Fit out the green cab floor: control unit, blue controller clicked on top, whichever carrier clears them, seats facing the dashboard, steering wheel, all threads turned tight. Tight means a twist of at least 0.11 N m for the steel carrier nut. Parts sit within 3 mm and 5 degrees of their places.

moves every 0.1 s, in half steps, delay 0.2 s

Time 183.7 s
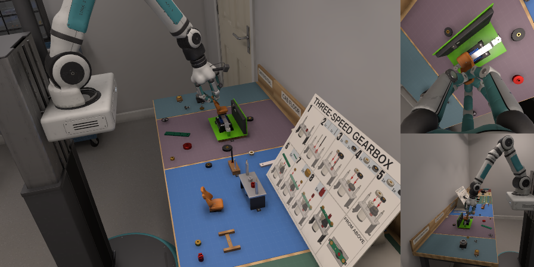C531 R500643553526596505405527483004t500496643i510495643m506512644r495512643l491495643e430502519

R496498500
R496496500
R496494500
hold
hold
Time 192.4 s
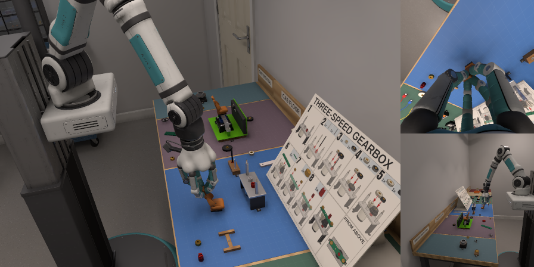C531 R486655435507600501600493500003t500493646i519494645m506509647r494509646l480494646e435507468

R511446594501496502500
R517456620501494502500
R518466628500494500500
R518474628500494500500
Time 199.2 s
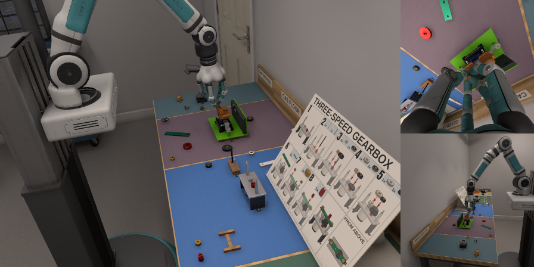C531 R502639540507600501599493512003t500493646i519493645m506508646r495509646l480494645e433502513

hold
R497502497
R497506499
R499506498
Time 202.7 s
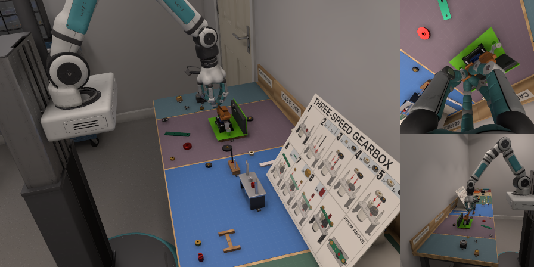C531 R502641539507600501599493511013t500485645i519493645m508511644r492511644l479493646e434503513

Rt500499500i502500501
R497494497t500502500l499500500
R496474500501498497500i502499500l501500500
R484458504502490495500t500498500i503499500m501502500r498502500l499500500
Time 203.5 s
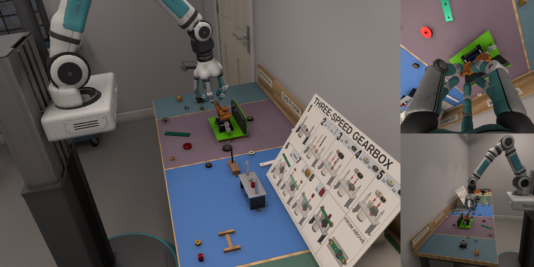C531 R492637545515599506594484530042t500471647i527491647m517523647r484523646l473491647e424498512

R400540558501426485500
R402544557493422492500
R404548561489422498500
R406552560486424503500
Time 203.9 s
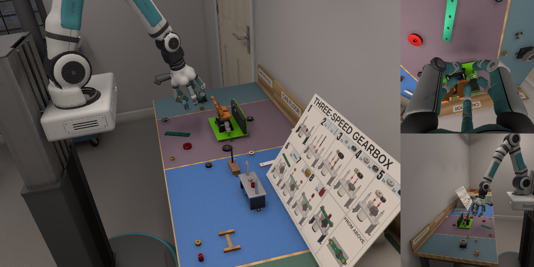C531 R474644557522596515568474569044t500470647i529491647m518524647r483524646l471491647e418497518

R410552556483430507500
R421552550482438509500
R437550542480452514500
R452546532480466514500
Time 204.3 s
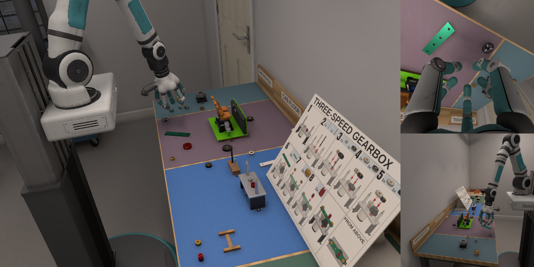C531 R452657571510599511517487598044t500470647i529491647m518524647r483524646l471491647e420502531

R471538520485478512500
R484530508490486508500
R494516500
hold
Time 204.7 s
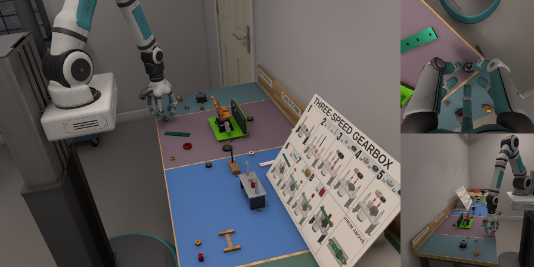C531 R445665576501600501499499600044t500470647i529491647m518524647r483524646l471491647e423509542

hold
R499514498500498500500
R497530499
R497532499
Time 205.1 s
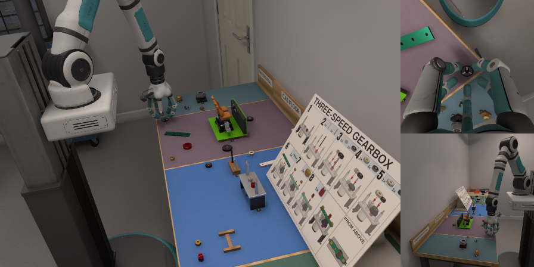C531 R445668576500600500497500600044t500470647i529491647m518524647r483524646l471491647e424511544

R499524498
R499512498
R499506496
hold
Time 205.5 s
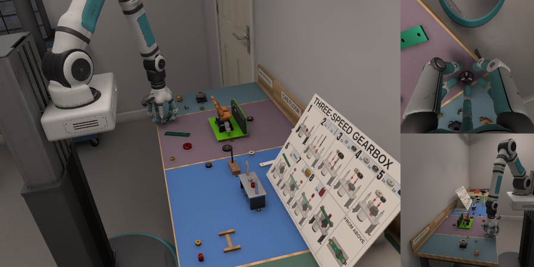C531 R445673576500600500497500600044t500470647i529491647m518524646r483524646l472491646e426514547

hold
Rt500503500i497501500m498498500r501498500l503501500
Rt500505500i495501500m497496500r502496500l504501500
hold
Rt500505500i495502500m497496500r503496500l505501500
Rt500505500i495502500m497496500r503497500l505501500
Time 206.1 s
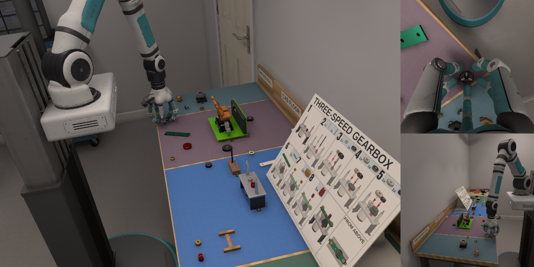C531 R444673576500600500497500600037t500474646i528491647m516522647r484521646l473491647e426514547

Rt500505500i495502500m497496500r503497500l505501500
Rt500505500i494502500m497496500r503496500l505501500
Rt500499500m497496500r500500499l505502500
Ri493502500m500499500l501500500
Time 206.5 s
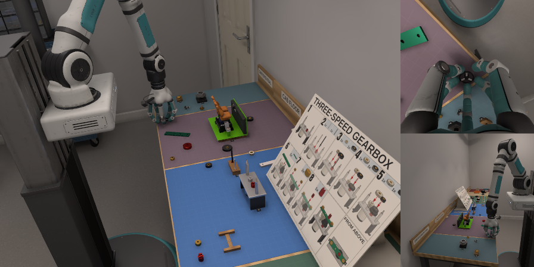C531 R444672576499600499497501600030t500478647i527492647m513518647r486519647l477492647e426514547

Ri492502499r500500499
Rm500500499l500500499
Ri492502498r500501500
Ri492502499
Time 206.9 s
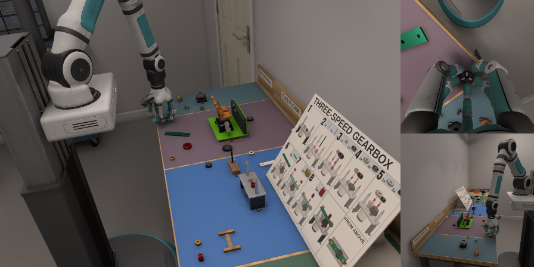C531 R444672576499600499497501600031t500477647i525492648m513518647r486520646l477493647e426514547

hold
hold
Ri492502499r499500501
Ri491502499
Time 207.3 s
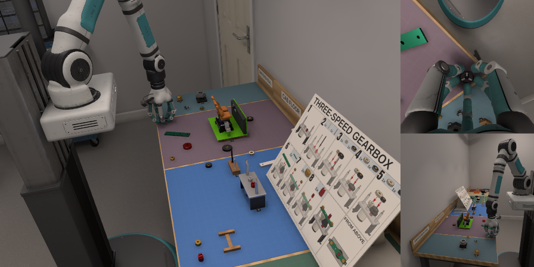C531 R444672576498600499497501600032t500477647i524493648m513518647r485521646l477493647e426514547

Rr499500500
hold
Ri490503498
hold
Ri489503498
hold
Ri489503497
Ri488503497
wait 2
Ri487504497
hold
Ri487504496
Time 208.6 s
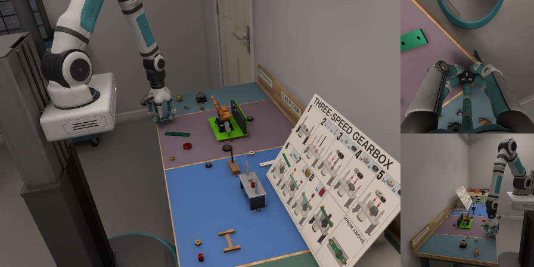C531 R443672576498600499497501600032t500477647i521494651m513518647r485521646l477493647e426514547

Ri485504496
hold
hold
Ri483505497
Rt500503499i484505493m497496498r502497499l505501498
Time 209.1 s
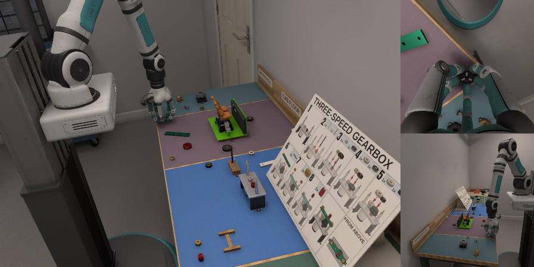C531 R443671576497600499497501600032t500477647i520494652m513518647r485521646l477493647e425514547

Rt500507497i480506489m494492496r505493497l509503496
Rt500507497i479506487m494492496r506493497l510503496
Ri480506488m495493496r505494497l509503496
hold
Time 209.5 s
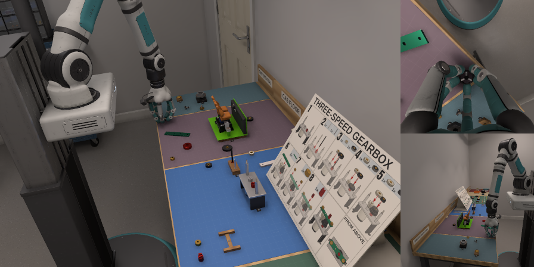C531 R443672576497600499497501600027t500480646i517495651m511516646r486519646l477493647e426514547

hold
R507508502i483505491m496496498r503496498
R504504500t500497501i493502494m499500499r501498499l507503497
R502502499t500493503i504499497m503505502r499502501l502501499
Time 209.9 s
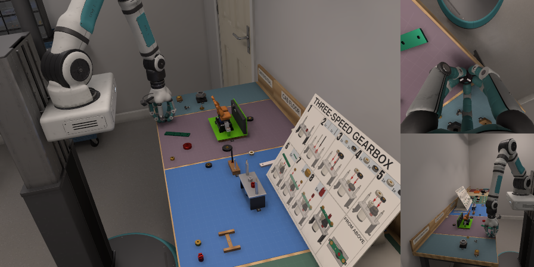C531 R444672576498600499497501600021t500484644i516495650m510514645r487517645l476492647e425514547

Rt500492502i512496499m505507502r497504502l498499500
Rt500494502
R499498496l497499501
hold
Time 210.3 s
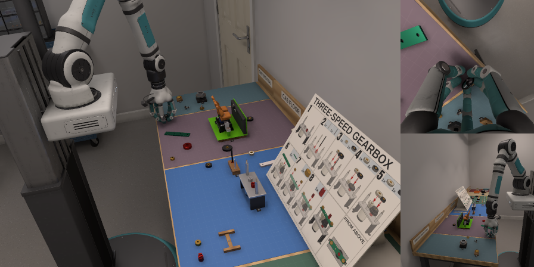C531 R444672576500600499497501600030t500477646i518494646m513518646r487518646l478493646e425514547

Rt500498500i503499500m501502500r499502500l498499500
Rt500496500i504498500m503504500r497504500l496499500
hold
hold
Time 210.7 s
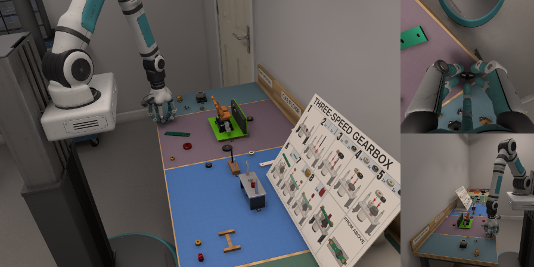C531 R444672576500600500497500600036t500474647i525492646m515521646r485521646l475492646e425514547

hold
Ri501500500
hold
hold
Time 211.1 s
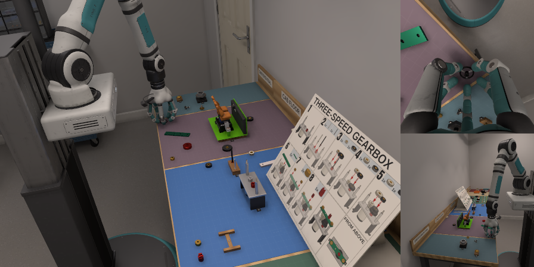C531 R444672576500600500497500600042t500471647i527491646m517524646r483524646l473491646e425514547

R568496471500478500500t500504500i497501500m499498500r502498500l503501500
R639494444502456499500t500503499i497501499m498497499r502497499l504501499
R663496432503448501500t500511495i486505494m491488494r509488494l514504494
R649498436500444500500t500502500i499501500m499499500r501499500l501500500
R608498453499456498500t500502501i498501501m499498501r501498501l502501501
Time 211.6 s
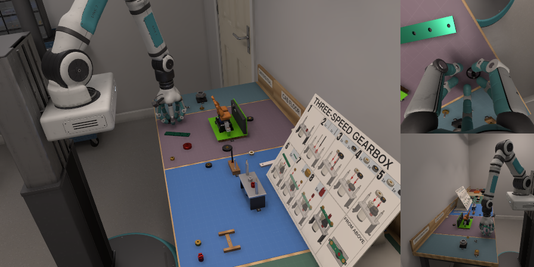C531 R467672567499600501472499596034t500476646i524492645m515520645r486520645l477493645e438515539

R551498476499478498500t500500502i501499503m501501503r499501503l499500503
Rt500503501i498500502
Rt500504501i496501501m498497501r502497501l504501501
Rt500504500i496502500m498497500r503496500l504501500
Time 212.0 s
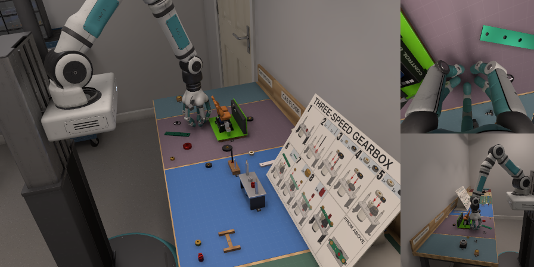C531 R481672561499600501453499588029t500479646i521493646m513518646r487518646l479493646e444518534

Rm497496500
Rt500507497i490503496m495493496r506492496l509503496
Rt500501500i499500500m500499500r501499500l501500500
Rm500500501
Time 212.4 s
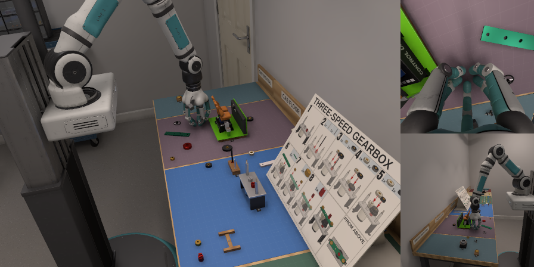C531 R481672561499600500453499588021t500482646i518495647m511515646r489515646l483494647e444518534

hold
hold
R480488504t500499500
R458480512
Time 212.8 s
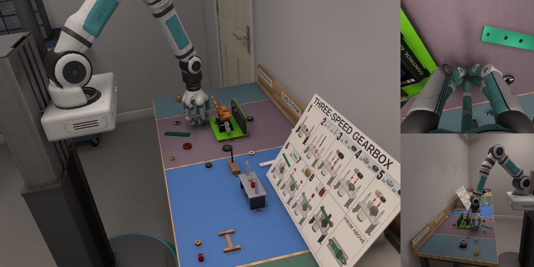C531 R481672561500600500453500588019t500483646i516495646m511514647r490514646l484494646e444518534

R439478520
R431482521
R431490521
R438500518
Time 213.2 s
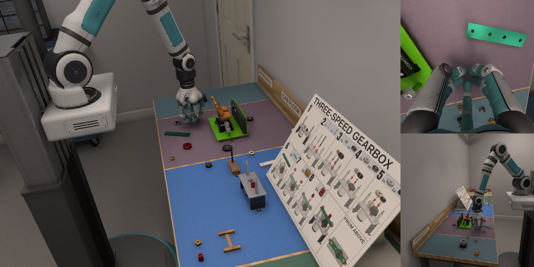C531 R472668564500600500453500588019t500483646i517495647m511514647r490514646l484494646e437513536

R451506513
R467506509
R483502505
hold
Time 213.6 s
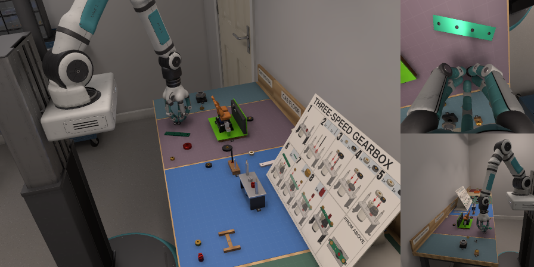C531 R460669568500600500453500588019t500483646i517495647m511514647r490514646l484494646e432512539

hold
hold
R497506499
R496514500
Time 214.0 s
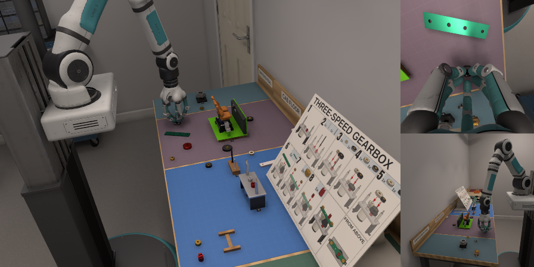C531 R459669569500600500453500588019t500483646i517495647m511514647r490514646l484494647e432512539

R496514500
R497510499
hold
R499500496
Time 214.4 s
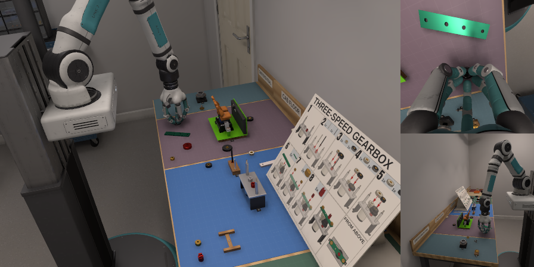C531 R458672569500600500453500588019t500483646i517495646m511514647r490514646l484494646e433514541

Rt500503500i497501500m497497499r502497500l503501500
Rt500505500i496501500m497495499r503496500l504502500
Ri495501500m497495500
Rt500499500i495501500m497496500r500499500l505502500
Rt500499499i495502500m497496500l505501500
